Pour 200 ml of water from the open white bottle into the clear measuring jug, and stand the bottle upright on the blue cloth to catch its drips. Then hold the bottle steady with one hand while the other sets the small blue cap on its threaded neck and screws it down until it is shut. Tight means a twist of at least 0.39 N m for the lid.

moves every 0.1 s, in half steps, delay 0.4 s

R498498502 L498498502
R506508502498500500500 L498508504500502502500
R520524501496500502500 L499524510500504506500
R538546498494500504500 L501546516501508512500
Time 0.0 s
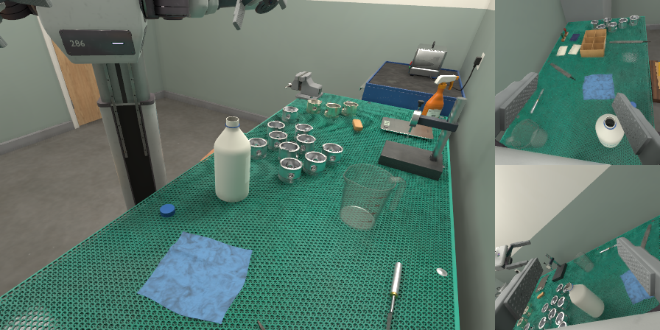C532 R410512372597507476475544414104e285535395 L505511418487550414417542537104e513501537

R556564497492500508500 L503564524499512518500
R568578496490498509500 L504580528499516522500
R574584496489498511500 L504588532501518524500
R574588494487500511500 L504592532501518524500
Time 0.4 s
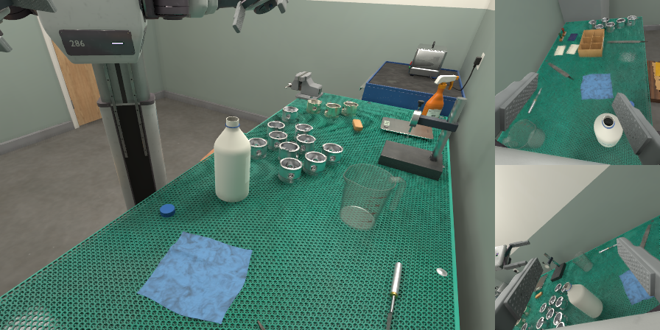C532 R412515372597508476475543413104e287537394 L505514419485550414417540538104e513502537

R572588494487500511500 L504592532501518524500e494522504
R572588494488500509500 L502594532501518526500e504524496
R572586494488500509500 L502592532501518526500
R574588494488500509500 L502594530501516524500
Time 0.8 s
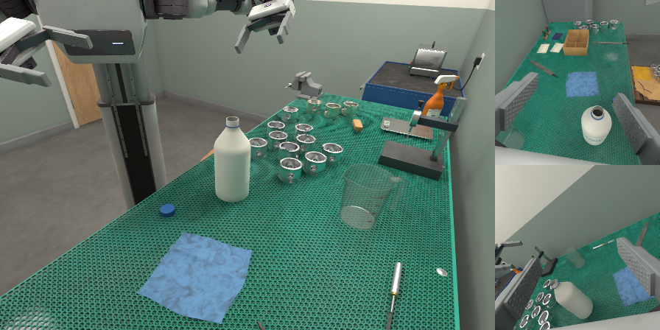C532 R423528371597511476474536411104e299549392 L506527423471547416416530545104e508507543

R574588494489500511500 L501596526501516522500
R574588494489500511500 L497596520501514518500
R574588494487500511500 L493598514501512516500e532518460
R574588494486498509500 L490598507501508512500e532524458
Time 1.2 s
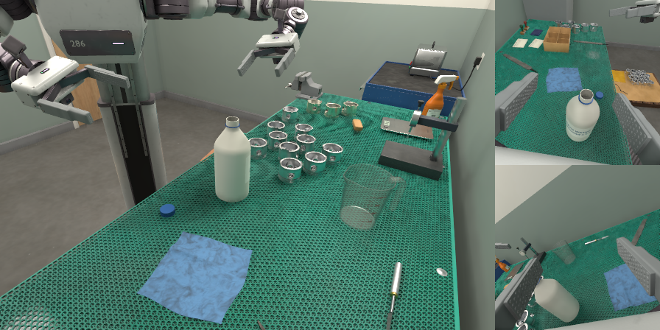C532 R437544370596515475472527408104e313561394 L507544429454541421418516555104e508511543

R574588494486498509500 L486598501501508510500e533530452
R572588494488500509500 L484598495502506508500e529528450
R572586494489500511500 L481596487e527536450
R560572495490500509500 L485582487e512548465
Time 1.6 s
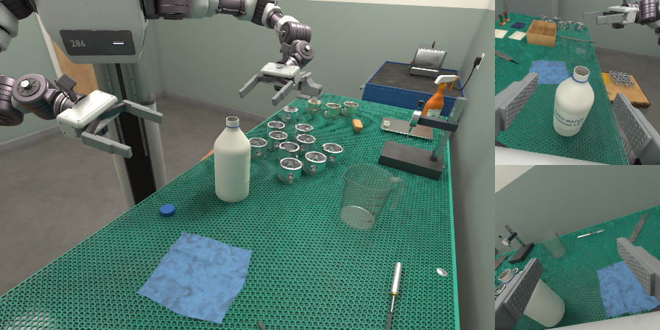C532 R454563368595520475471517406104e326571398 L507565433441533426423504563104e512512538

R542548496492500506500 L487558491e491572486
R524530497 L498538494500496498500e470604502
R518522499496500502500 L494530496e450640497
R518522499496500502500 L486526497500500500500e453636479
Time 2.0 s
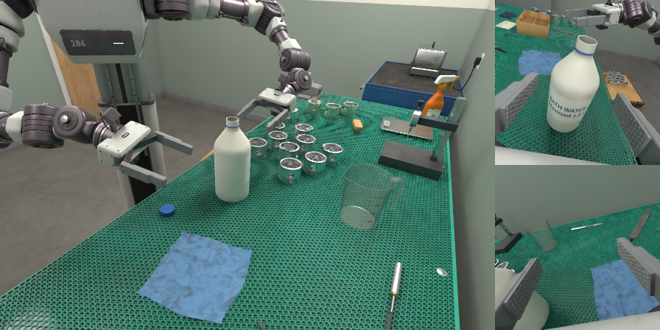C532 R466578368594524474471509405104e339576402 L505581431437531429425500566104e518518529

R520522499496500502500 L480524493500504502500e468596468
R522528497496500504500 L485530491e482566463
R526532497496500504500 L487542491e480568459
R524526499496500502500 L488538493e478562463
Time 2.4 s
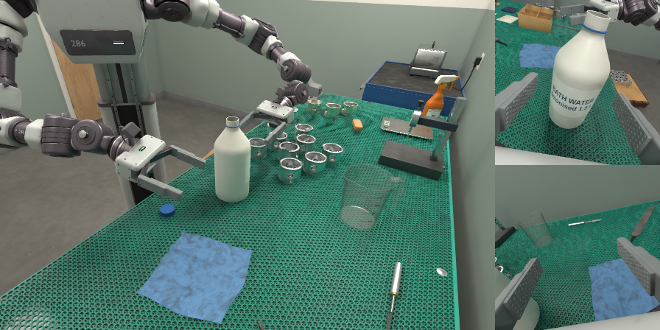C532 R474587367593526473471504404104e346577404 L504592430439531427424501565104e513536528

R514514501 L490522497e487536475
hold
R496498502
hold
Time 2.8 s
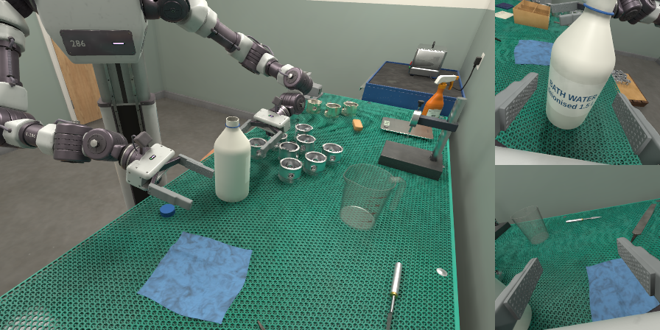C532 R479592366592527473472501404104e351576404 L502598427437530428425500566104e507553522

L498498500
hold
R498496502
R496496504
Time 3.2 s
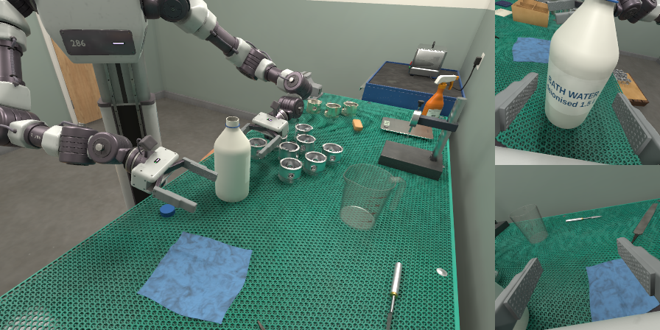C532 R480593366592527473471500404104e353576405 L501600427437531428425500566104e505558519

hold
R496498502
hold
hold
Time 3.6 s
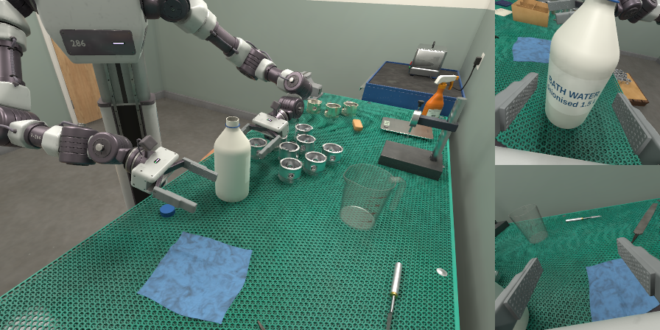C532 R480594366592527473471500404104e353576405 L501600427437531429425500566104e505557519

L485504489e493518486
L472510474e483538475
L460516460e472554464
L457518456e468556460
L457518456e468552458
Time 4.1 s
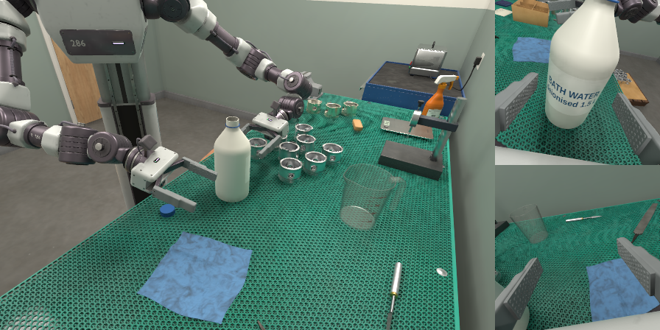C532 R480593366592527473471500404104e352577405 L501600427437531429425500566104e505557519

L460518460e470546460
L468512468e476536465
L477510477e483526475
L481506485e487518483
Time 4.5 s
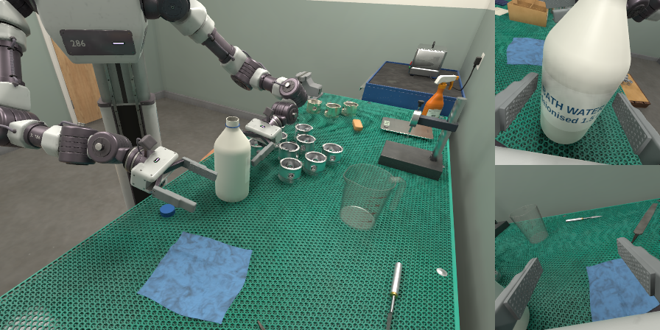C532 R480593366592527473471500404104e352577405 L494603420437531429425500566104e500566514

L483504487e487514487
L488502493
hold
hold
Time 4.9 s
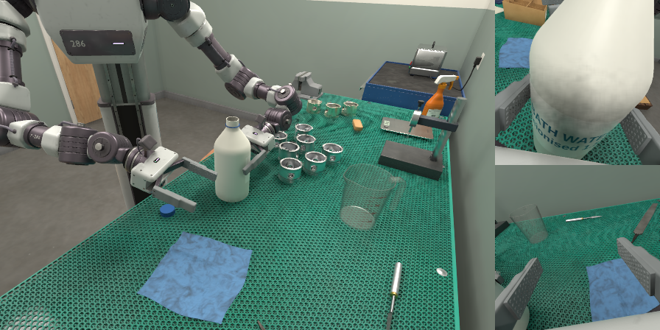C532 R480593366592527473471500404104e353577405 L489606413437531428425500566104e495573508

hold
L498498502500500500484
hold
hold
hold
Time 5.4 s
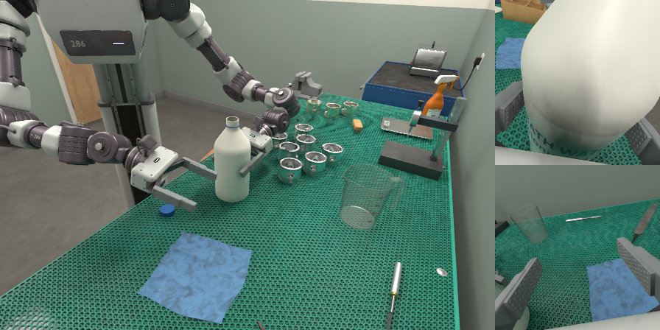C532 R480593366592527473471500404104e352577405 L488607412437531428425500566104e493575506

L496498502
hold
hold
hold
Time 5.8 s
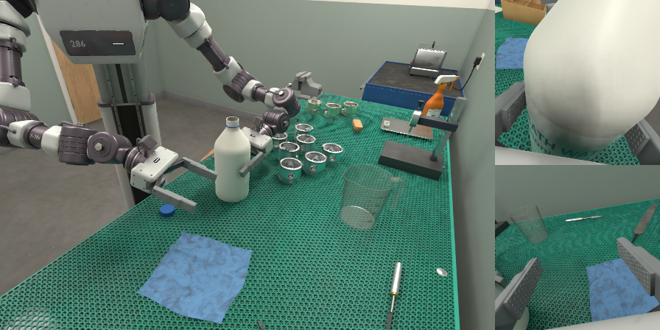C532 R480593366592527473471500404104e352577405 L488607412437531428425500566099e493575506

L502478502500500500492
L506454500e521478511
L512418497e539458522
L514394495e554440531
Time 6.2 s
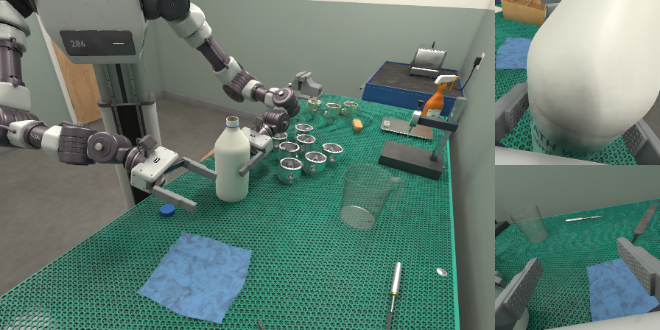C532 R480593366592527473471500404104e352577405 L488607412437531428425500566095e493575506

L516376497e560430535
L518370495e564418532
L522372495e563414524
L528378490e561412515
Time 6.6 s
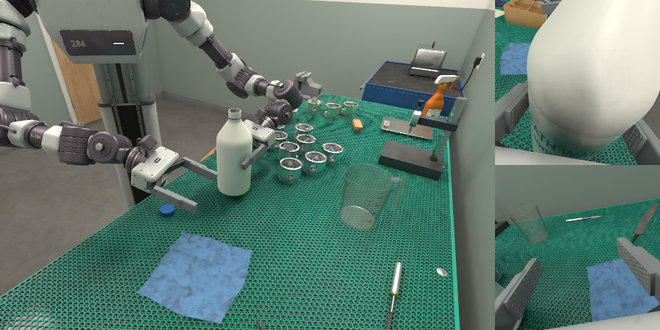C532 R480593366592527473471500404104e352577405 L489598411437532429425499566095e496572509

L545388485498498502500e560414501
L563400478e560406491
L585424471500496506500e561394481
L598446466500494506500e560388471
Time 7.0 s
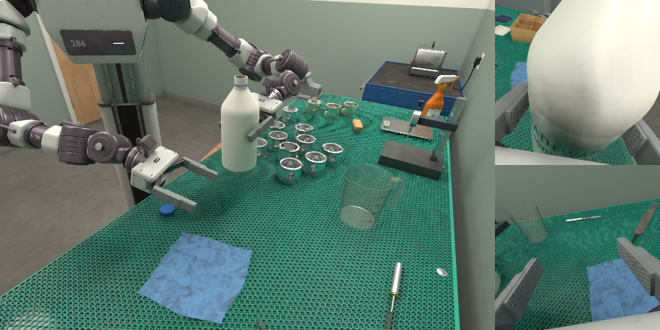C532 R480593366592527473471500404104e352577405 L493576410437531429425499566094e507558515

L608466464500492508500e554388461
L610476464500492508500e547392449
L596488468502490508500e539400450
L577496476504490508500e527412454
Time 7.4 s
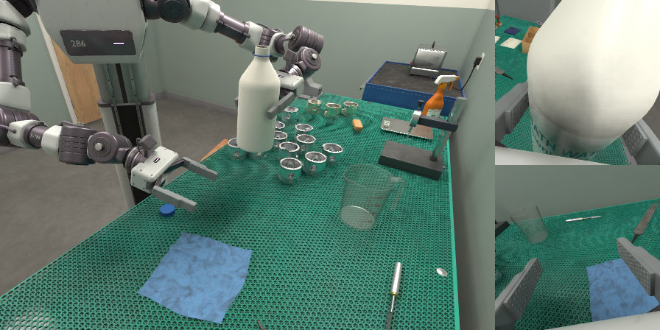C532 R480593366592527473471500404104e352577405 L506560406437530428424497565094e519540514

L561500481505490510500e519432453
L553502483505490512500e517450443
L541508488507488514500e513470441
L532516492509486516500
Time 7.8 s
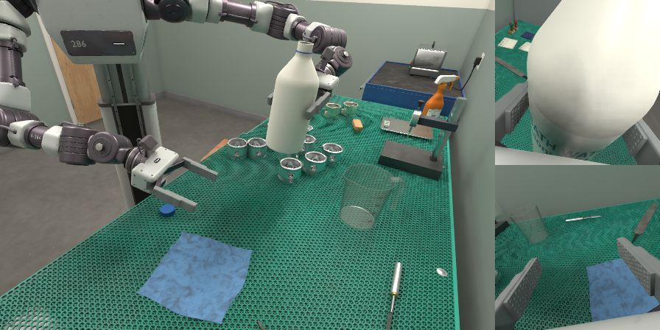C532 R480593366592527473471500404104e352577405 L524557399439527426422492562094e528520506

L520514497507486518500
L508520500507486522500
L500530502512484527500
L498538502514480531500
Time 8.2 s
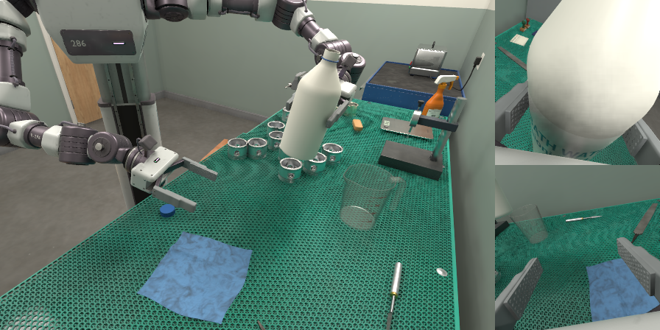C532 R480593366592527473471500404104e352577405 L536560395442526423419483556094e531509497

L502540500516478531500
L502542500516478531500
L502542500516478531500
L502544500516478533500
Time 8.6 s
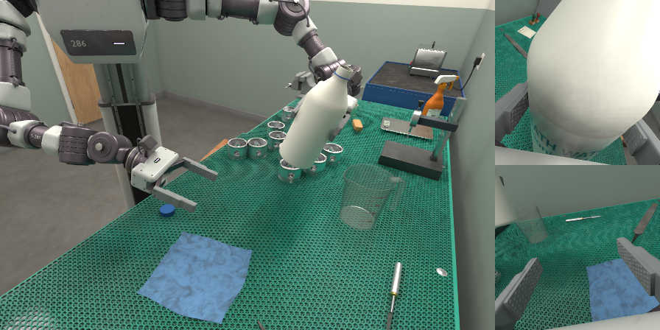C532 R480593366592527473471500404104e352577405 L539565394445524420418469548095e532513488

L502542500516480533500
L500538498516482535500
L500532498514486535500
L498524498512490539500
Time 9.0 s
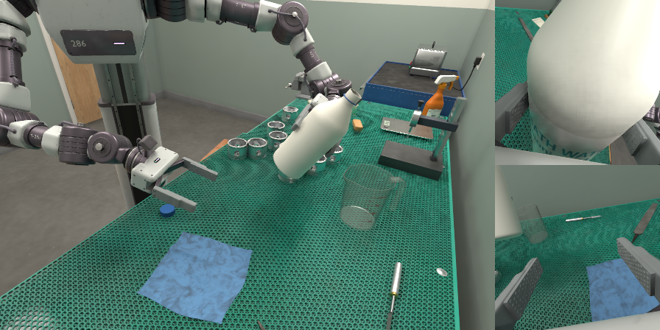C532 R480593366592527473471500404104e352577405 L540576394453522415421446530095e531519485

L498514500510494539500
L494506502508496542500
L492498502508498540500
L492494504506498536500
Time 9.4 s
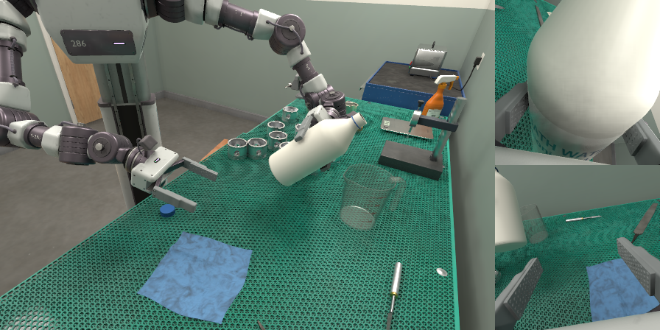C532 R480593366592527473471500404104e352577405 L542584393457521412433428516095e529527483

L492488502506498530500
L492488502503498520500
hold
L494490500498500504500
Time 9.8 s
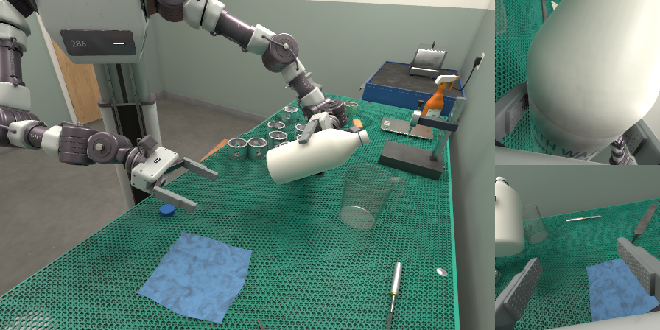C532 R480593366592527473471500404104e352577405 L541587393454515413453412509095e525540481

hold
hold
hold
hold
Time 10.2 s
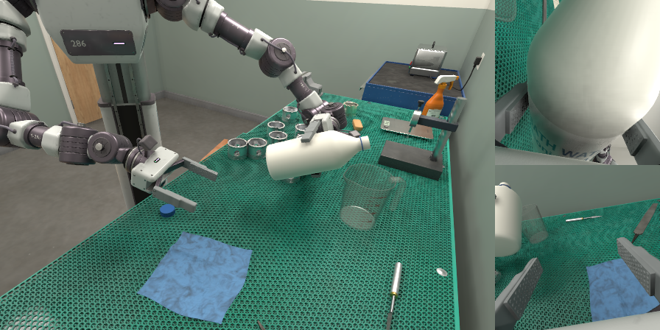C532 R480593366592527473471500404104e352577405 L541587394453512412462408507095e523544481

L492486502501500512500
L490482503503500522500
L488480503506500530500
L488478503506500530500
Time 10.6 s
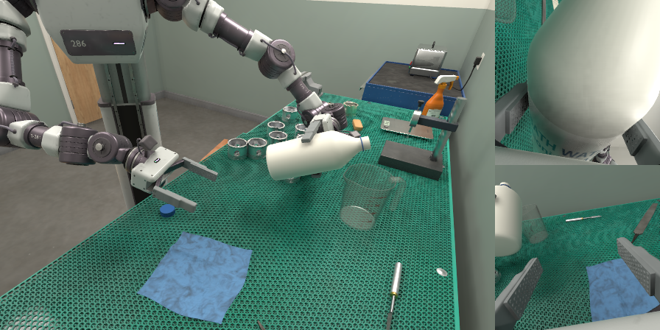C532 R480593366592527473471500404104e352577405 L541587393453512412463407507095e523545481

L490478503506500528500
L492478502503500524500
L494482502503500520500
L494486500501500516500
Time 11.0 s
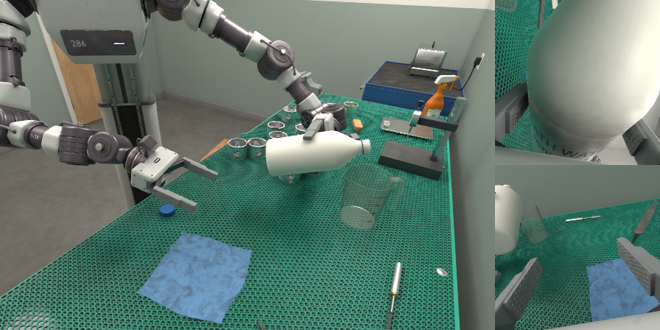C532 R480593366592527473471500404104e352577405 L541585393452508413475403505095e522546481

L494488500501500510500
L494490500500500506500
L496488502500500504500
hold
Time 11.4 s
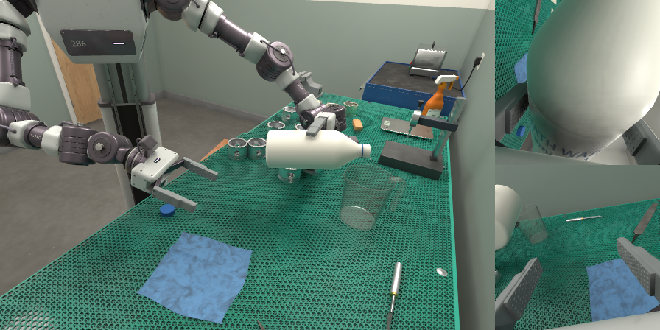C532 R480593366592527473471500404104e352577405 L540583394451504413488401502095e522547482

hold
hold
L494492500498500502500
hold
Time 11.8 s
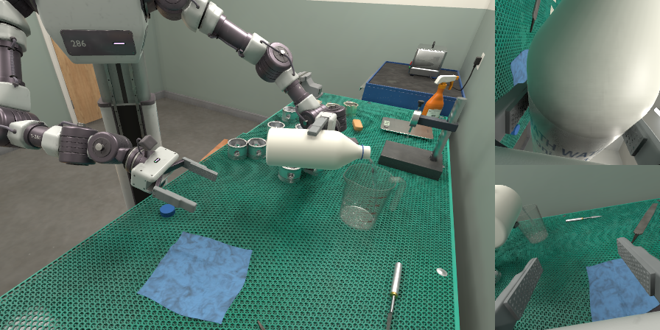C532 R480593366592527473471500404104e352577405 L540583393451502413493400501095e521548482

hold
hold
hold
hold
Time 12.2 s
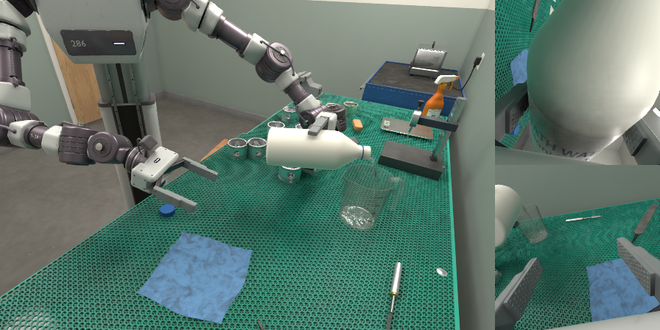C532 R480593366592527473471500404104e352577405 L540583393451502413494400501095e521548482

hold
hold
hold
hold
